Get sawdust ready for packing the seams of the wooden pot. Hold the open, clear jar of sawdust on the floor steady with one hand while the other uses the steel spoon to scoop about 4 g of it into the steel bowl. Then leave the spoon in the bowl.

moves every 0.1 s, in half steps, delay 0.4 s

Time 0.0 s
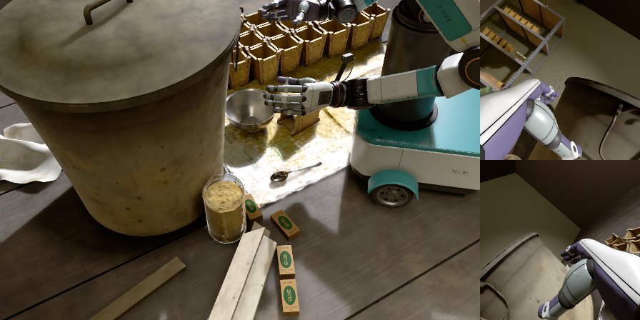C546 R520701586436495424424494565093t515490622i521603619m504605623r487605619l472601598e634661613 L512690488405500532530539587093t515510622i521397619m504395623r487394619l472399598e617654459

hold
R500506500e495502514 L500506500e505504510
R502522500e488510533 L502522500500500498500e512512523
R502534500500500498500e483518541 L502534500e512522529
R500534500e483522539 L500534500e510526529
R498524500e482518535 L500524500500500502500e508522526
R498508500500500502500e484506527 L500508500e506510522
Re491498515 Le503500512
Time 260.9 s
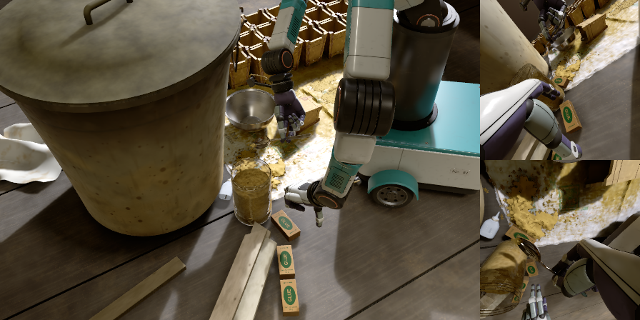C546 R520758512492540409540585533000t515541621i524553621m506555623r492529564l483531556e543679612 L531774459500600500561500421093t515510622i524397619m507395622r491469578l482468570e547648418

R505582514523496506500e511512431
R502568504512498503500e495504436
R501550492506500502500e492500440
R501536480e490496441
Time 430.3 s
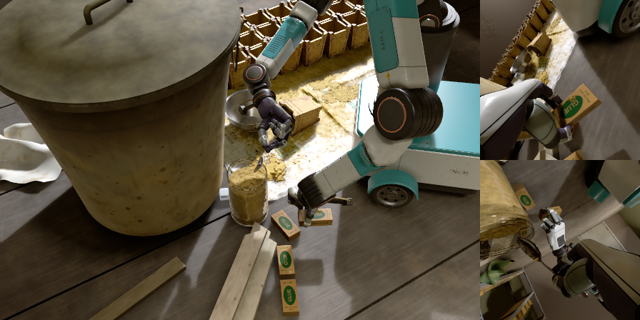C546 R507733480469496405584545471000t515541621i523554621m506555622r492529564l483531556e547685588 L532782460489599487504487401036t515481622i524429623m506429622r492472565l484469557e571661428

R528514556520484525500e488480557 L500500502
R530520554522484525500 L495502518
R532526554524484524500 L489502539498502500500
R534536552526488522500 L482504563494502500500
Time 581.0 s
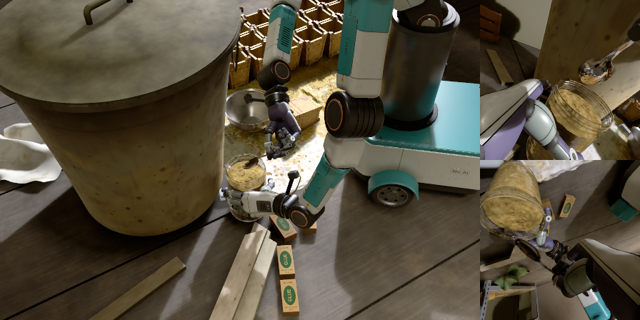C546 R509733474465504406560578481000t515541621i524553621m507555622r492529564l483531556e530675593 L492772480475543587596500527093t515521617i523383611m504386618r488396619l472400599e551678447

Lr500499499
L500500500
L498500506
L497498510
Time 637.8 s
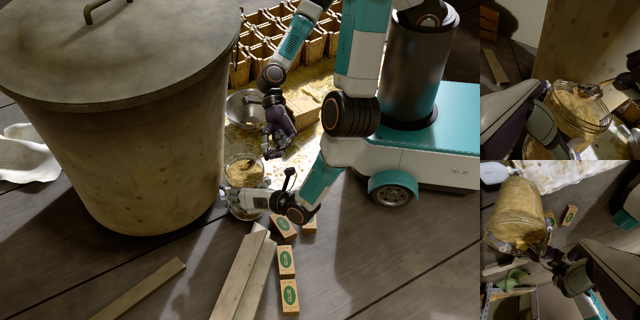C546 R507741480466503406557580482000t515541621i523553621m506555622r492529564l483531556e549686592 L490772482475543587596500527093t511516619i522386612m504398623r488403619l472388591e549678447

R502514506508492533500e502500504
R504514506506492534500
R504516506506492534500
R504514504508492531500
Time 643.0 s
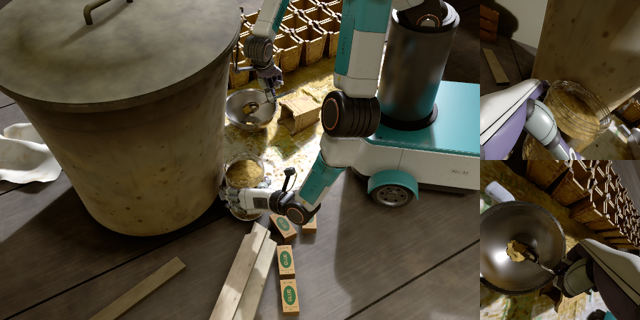C546 R513773576527589463504537593000t515541621i524553621m506555622r492529564l483531556e535670623 L490772482475543587596500527093t511516619i522386612m504398623r488403619l472388591e549678447

R496510500533486492500e492512414
R498508500530490494500
R498506500526490496500
R498506502520492497500
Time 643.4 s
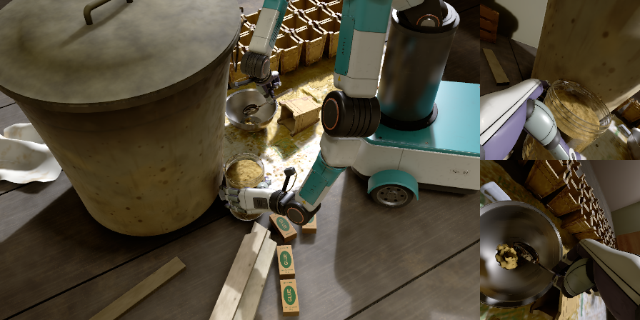C546 R512775577535593489496514599000t515541621i524553621m506555622r492529564l483531556e530673608 L490772482475543587596500527093t511516619i522386612m504398623r488403619l472388591e549678447

R498502500512496497500e515510459
R498500500506498500500
hold
hold
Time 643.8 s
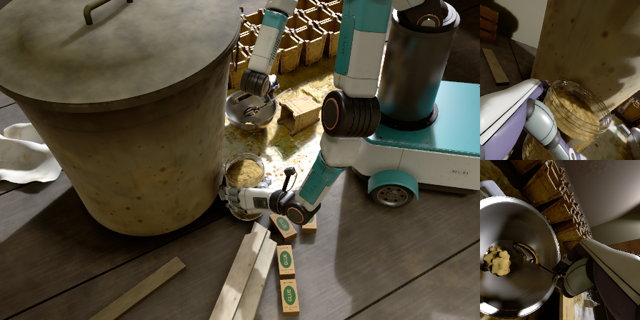C546 R512777578540591510489493599000t515541621i524553621m506555622r492529564l483531556e530675590 L490772483476543587596500527093t511516619i522386612m504398623r488403619l472388591e549678447

hold
Lt498499501m500505501r499502500
Lt497498501m500506501r499503501
Lt497497501r499505501
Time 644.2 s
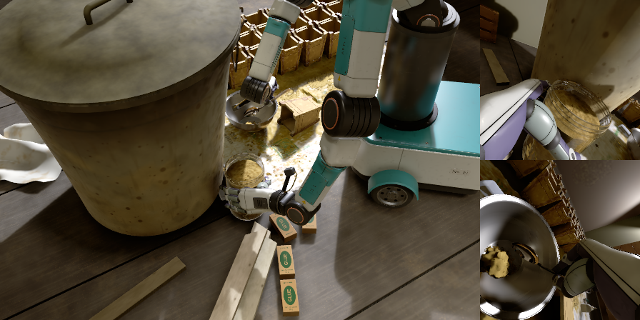C546 R512778579541589519485486598000t515541621i524553621m506555622r492529564l483531556e532677584 L490772482475543587596500527093t511516619i522386612m504398623r488403619l472388591e549678447

Lt497496501m500506501
Rm500495498 Lt496495501
Lt496494501
hold
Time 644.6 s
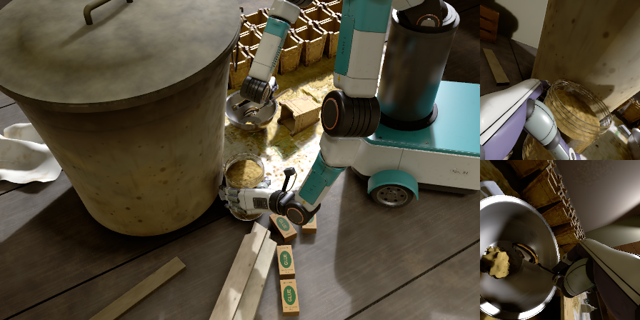C546 R511778579541589519485486598000t515541621i524553621m506555622r492529564l483531556e532677584 L490772482475543587596500527093t510517619i522386612m504399623r487403619l472388591e549678447

hold
hold
hold
hold
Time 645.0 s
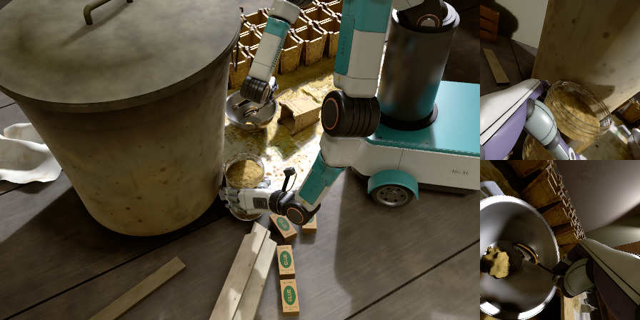C546 R511778579541589519485486598000t515541621i524553621m506555622r492529564l483531556e532677584 L490772482475543587596500527093t509517619i522386612m504400623r487404620l472388591e549678447

L500500502
hold
hold
R496502502494500498500
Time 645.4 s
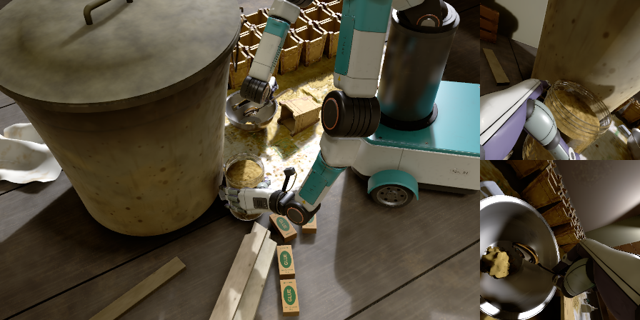C546 R511778579541589519485486598000t515541621i524553621m506555622r492529564l483531556e532677584 L490772482475543587596500527093t509516619i522386612m504399623r487404620l472388591e549678447

R491504509486500495500
R485506515479502493500e501500540
R483508519475502494500
R483510519473502492500
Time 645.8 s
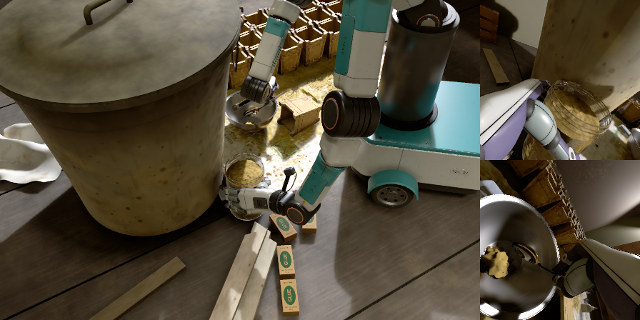C546 R512778579541589519486486598000t515541621i524553621m506555622r492529564l483531556e532677585 L490772482475543587596500527093t509516619i522386612m504399623r487404620l472388591e549678447

R479510520471502492500
R485512517475502494500
R489512513484502495500
R492514507490502497500
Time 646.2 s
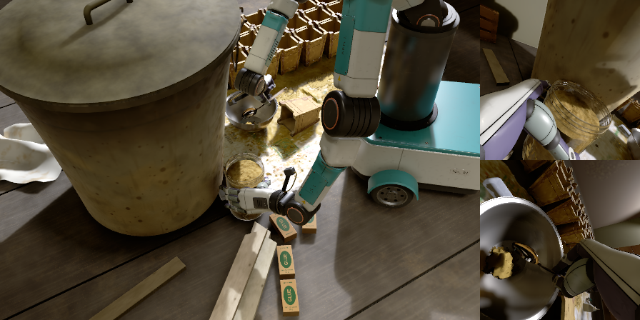C546 R509779581545589506486500599000t515541621i524553621m506555622r492529564l483531556e532676592 L490772482475543587596500527093t509516619i522386612m504399623r487404620l472388591e549678447

R496516502
R500512500
R502502500 L500500502
hold
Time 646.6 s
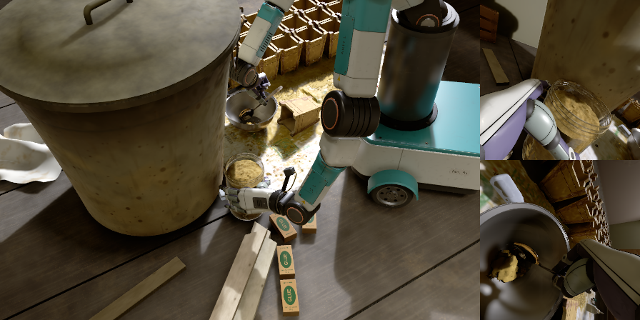C546 R506782584549586491488517598000t515541621i524553621m506555622r492529564l483531556e531675597 L490772482475543587596500527093t509516619i522386612m504399623r487404620l472388591e549678447

hold
hold
R500500500
hold
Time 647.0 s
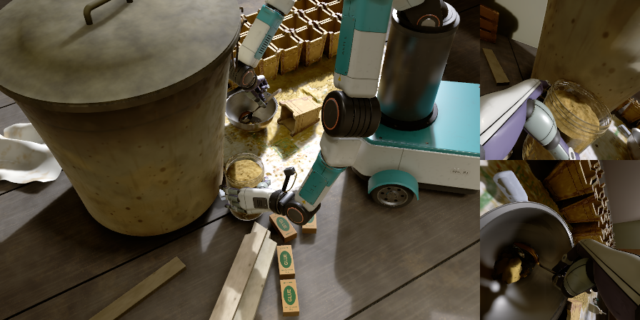C546 R506784584550586488489521597000t515541621i524553621m506555622r492529564l483531556e531676594 L490772482475543587596500527093t509516619i522386612m504399623r487404620l472388591e549678447

R500500498 L500500500
hold
hold
R500498500
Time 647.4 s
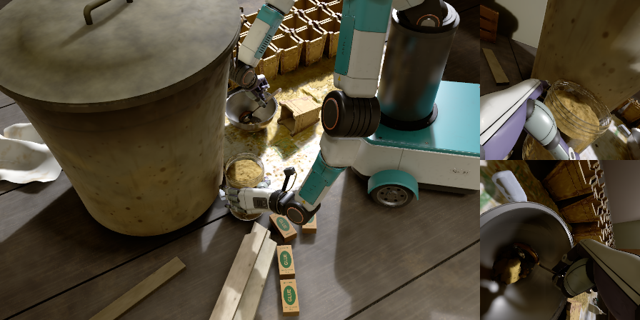C546 R506784585550586488489520597000t515541621i524553621m506555622r492529564l483531556e531676595 L490772482476543587596500527093t509516619i522386612m504399623r487404620l472388591e549678447

hold
hold
hold
Rt503510496
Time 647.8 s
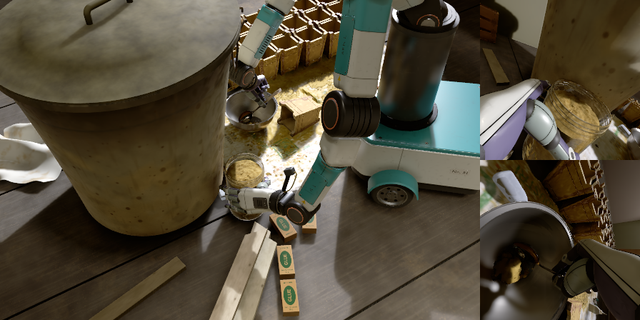C546 R506785584550586488489520597000t515541621i524553621m506555622r492529564l483531556e531676594 L490772482475543587596500527093t509516619i522386612m504399623r487404620l472388591e549678447

R500500500 L500500502
R498500500
L500500500
hold
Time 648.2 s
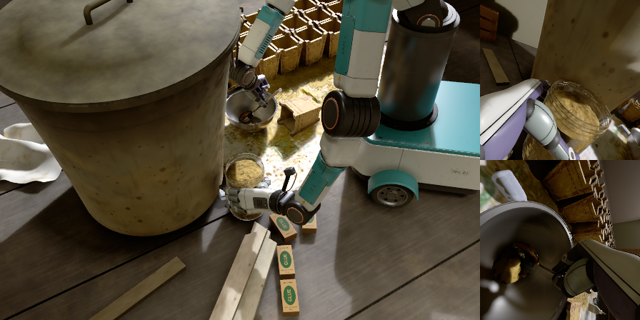C546 R506784585550586488489520597000t515541621i524553621m506555622r492529564l483531556e531676594 L490772482476543587596500527093t509516619i522386612m504399623r487404619l472388591e549678447

R500498500
hold
hold
hold
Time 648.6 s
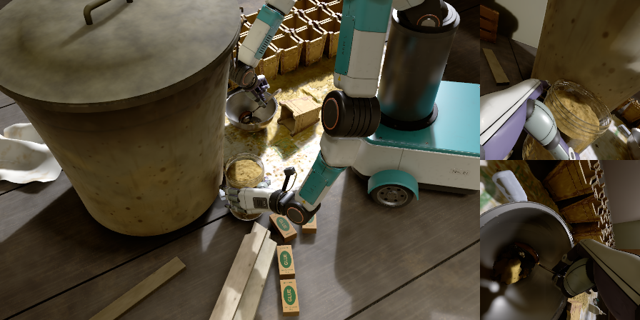C546 R506785585550586488489520597000t515541621i524553621m506555622r492529564l483531556e531676594 L490772482475543587596500527093t509516619i522386612m504399623r487404619l472388591e549678447

hold
Rt502509497
Rt501504498i499498499m500498499
Rt500500499i500501500m500501500r500500499
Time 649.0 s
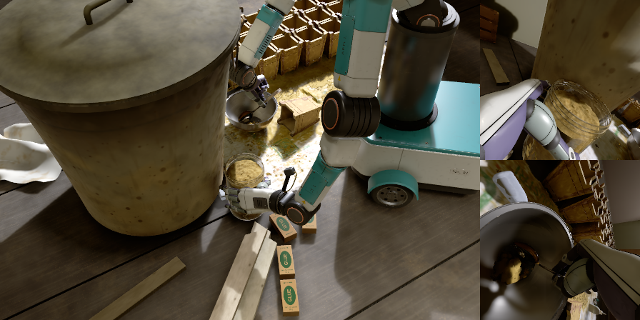C546 R505784585550586488489520597000t515541621i524553621m506555622r492529564l483531556e531676594 L490772482475543587596500527093t509516619i522386612m504399623r487404619l472388591e549678447

Rt500499500r500500499
Rm500501500r499500500
Rt500499500i500500501m500501500r499500500
Rt500498500i500501501m500502500r500500499
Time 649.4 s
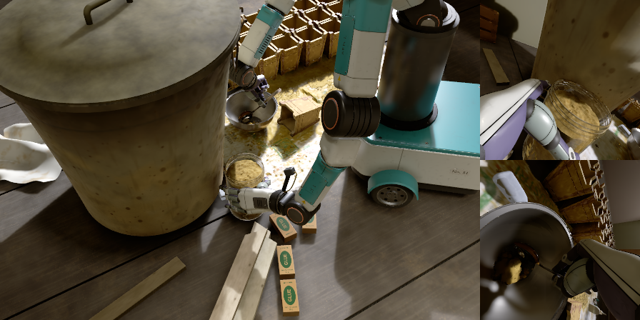C546 R505784585550586488489520597000t515541621i524554621m506555622r492529564l483531556e531676594 L490772482475543587596500527093t509516619i522386612m504399623r487404619l472388591e549678447

Rt500494500i500506501m500506500r500500502l500500502
Rt500490501i500511502m500509500r500499505l500499505
Rt500488501i500513501m500511500r499501509l500500506
Rr500502508l500501510
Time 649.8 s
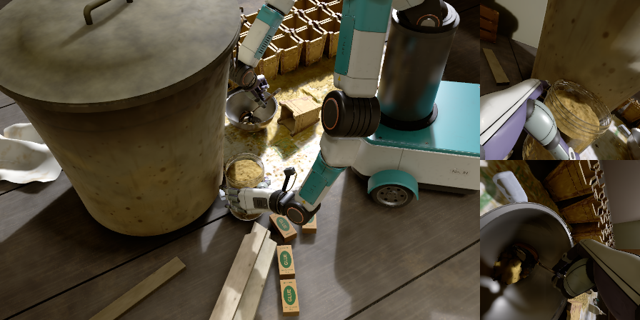C546 R505784585550586488489520597001t515539621i524555621m506556622r492529564l483531556e531676594 L490772482475543587596500527093t509516619i522386612m504399623r487404619l472388591e549678447

Rr500502507
Ri500501499r500501503l500501506
Rr499501503
Rl500501502
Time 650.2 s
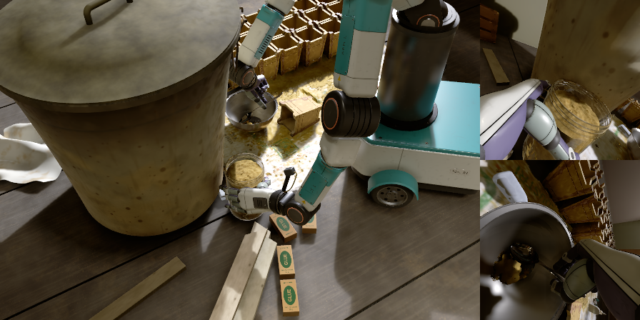C546 R505784585550586488489520597021t515530622i524566623m506566623r492529570l482530561e531676594 L490772482475543587596500527093t509516619i522386612m504399623r487404619l472388591e549678447

Rl500501502
hold
hold
hold
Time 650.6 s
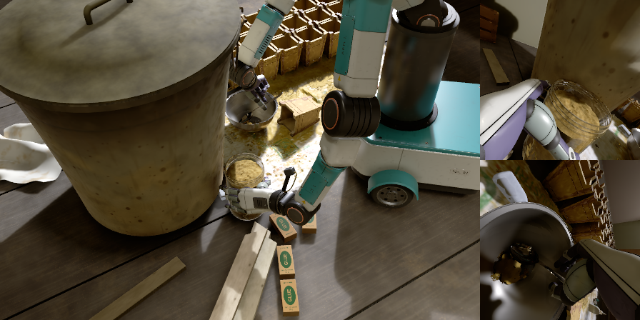C546 R505784585550586488489520597029t515525622i524570623m506570623r491531577l482531569e531676594 L490772482475543587596500527093t509516619i522386612m504399623r487404619l472388591e549678447

R500490498
R498476498
R496460500
R498446500
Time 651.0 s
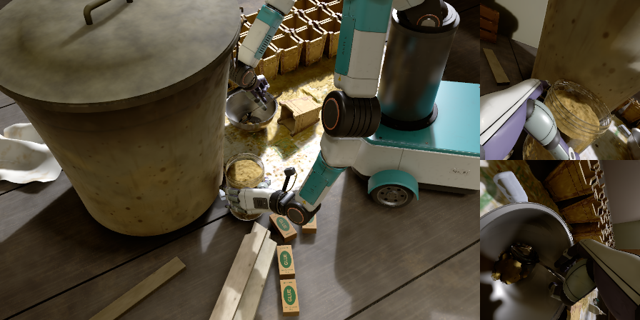C546 R505784584550586488488520597029t515525622i524570623m506570623r491532578l482532570e531676594 L490772482475543587596500527093t509516619i522386612m504399623r487404619l472388591e549678447

R500434504e491476571 L500498500
R505426510e491470573 L500496500
R505428514 L500494500
R505436510 L500494500
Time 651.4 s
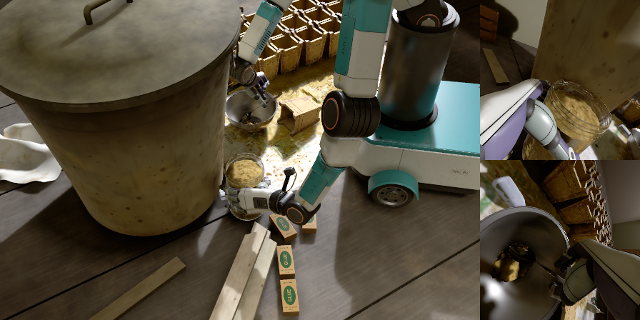C546 R505780584550586488489520597029t515525622i524570623m506570623r491532578l482532570e531675600 L490772482475543587596500527093t509516619i522386612m504399623r487404619l472388591e549678447

R504454506 L500492498
R502468506 L500492498
R502484504
R500494500
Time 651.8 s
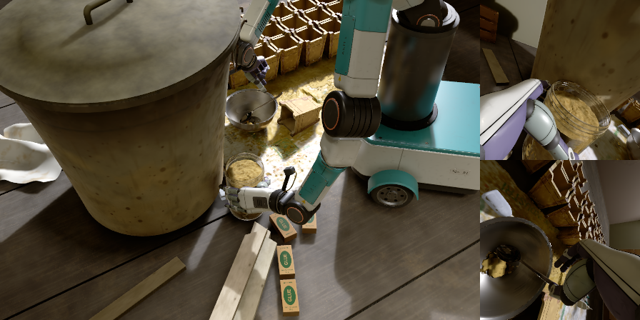C546 R505766586549586488488520597029t515525622i524570623m506570623r491532578l482532570e529669616 L490771483476543587596500527093t508516619i522386612m503399623r487404620l472388591e549677446

hold
hold
hold
L501494492504498502500
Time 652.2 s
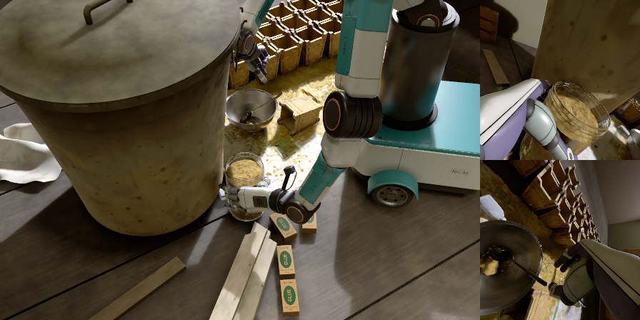C546 R506757587550586488489520597029t515525622i524570623m506570623r491532578l482532570e530667622 L490770482475543587596500527093t506515619i522386612m503399623r486403619l472388591e550677445

L501490482506496502500
L498492476504494500500
R500500500 L494494476500492500500
L492496477500490500500
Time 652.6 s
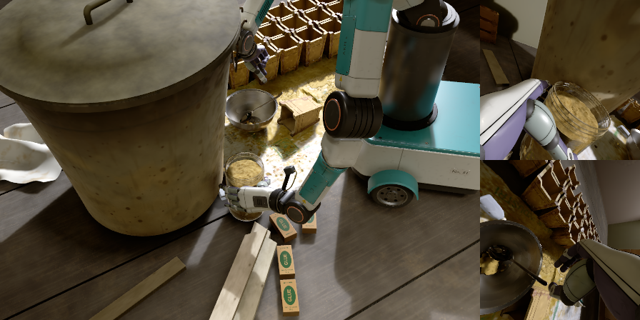C546 R506757587550586488489520597029t515525622i524570623m506570623r491532578l482532570e530667621 L490770482475543587596500527093t506515619i522386612m503399623r486403619l472388591e550677445

L492498477500490500500
L490498477500492500500
L488498477500492500500
R500498500 L486498479500494500500
